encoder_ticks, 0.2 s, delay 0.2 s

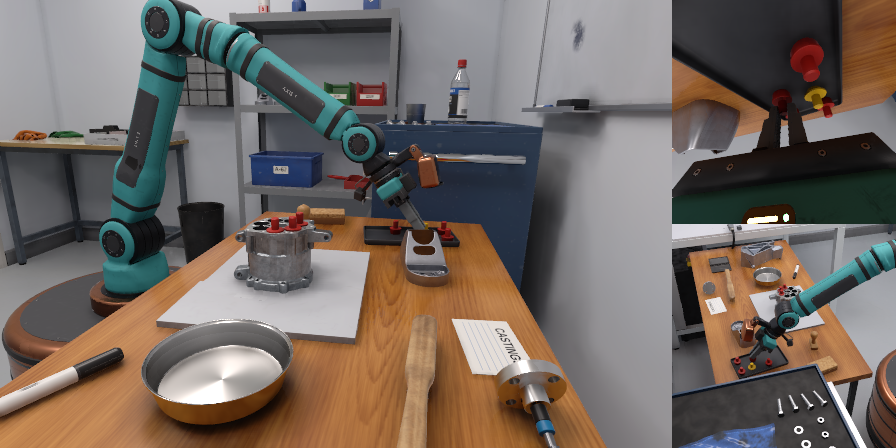R joints 9 16 107 1 20 -1, 879 -134 39, 59 -9 -80, 16 99 0, 11. Camera 834 -1044 287, -15 95 -27, 99 16 1
2154,2229,3263,2054,2279,2041,11

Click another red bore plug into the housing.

2161,2205,3242,2054,2327,2040,0
